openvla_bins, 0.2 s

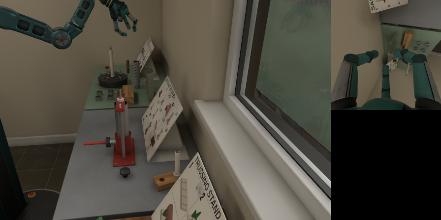R -184 -409 1376, 34 58 74, -90 -3 43, 42, tips 0 -29 152, 26 15 152, -25 14 152. Base. Camera 766, 1 -89 -45

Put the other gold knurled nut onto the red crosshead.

128 128 128 128 128 128 72 128 128 128 128 128 128 128 128 128 128 128 112
